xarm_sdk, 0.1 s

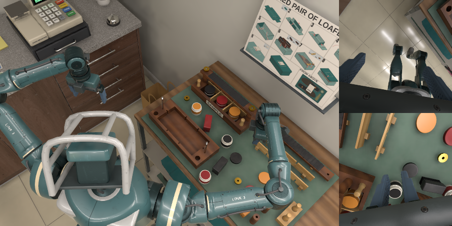R 465 -453 155, -1 0 -100, -100 -4 1, 23. L 356 216 344, 0 0 -100, 0 -100 0, 110. Base. Camera -206 -276 1254, 53 16 -83, 28 -96 0
right.set_servo_cartesian([464.6, -453.2, 155.3, 179.7, 0.3, -87.7])
right.set_gripper_position(175)
left.set_servo_cartesian([356.1, 216.5, 344.1, 180.0, 0.0, 0.1])
left.set_gripper_position(850)
base.move(0.0, 0.0, 0.0)

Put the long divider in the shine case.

right.set_servo_cartesian([471.0, -489.3, 143.1, 179.9, -0.2, -97.2])
left.set_servo_cartesian([356.1, 216.4, 344.2, 180.0, 0.0, 0.1])
base.move(-0.2, 0.0, 0.0)
